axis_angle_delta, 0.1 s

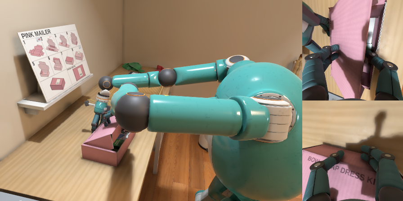R 656 -23 56, 12 32 -94, 16 -94 -30, 40, tips 0 -30 145, 12 28 147, -12 27 146. L 539 2 113, 33 -25 -91, -94 0 -34, 62, tips 0 38 146, 12 -40 147, -12 -43 146. Base. Camera 239 728 635, 18 -88 -44, -97 -23 7

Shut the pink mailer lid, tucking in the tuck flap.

right position: -0.1 0.1 -0.2; rotation: -0.57 -0.52 0.64 0.4; gripper: 4.3; thumb: 0.0 -0.2 0.0; index: 0.0 0.0 0.0; middle: 0.0 0.0 0.1
left position: -0.5 0.1 -0.8; rotation: 0.08 1.00 0.00 4.0; gripper: 5.3; thumb: 0.0 0.1 0.0; index: 0.0 -0.1 0.1; middle: 0.0 -0.1 0.0
base: 0.0 0.0 0.0
